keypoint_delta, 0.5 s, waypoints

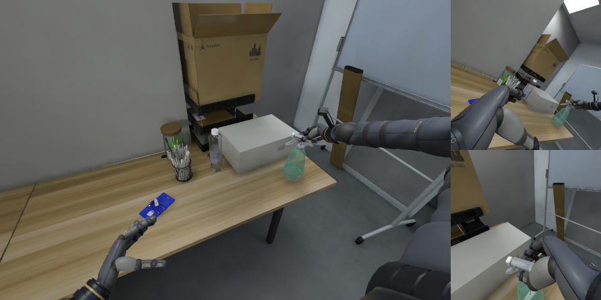R 333 464 677, -54 75 38, 53 -4 84, 16, tips 15 31 124, 20 61 125, 4 61 125, -12 61 121, -27 62 109. L -182 492 242, 86 21 46, 42 22 -88, 96, tips 15 12 123, 21 -106 124, 4 -106 125, -13 -107 122, -28 -104 102. Camera 710, 0 62 79, 100 0 0

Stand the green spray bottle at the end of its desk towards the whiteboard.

R503525500507499513492500489t502521492i500487496m500493497r500499499l499499501 L499500499501500501501500501
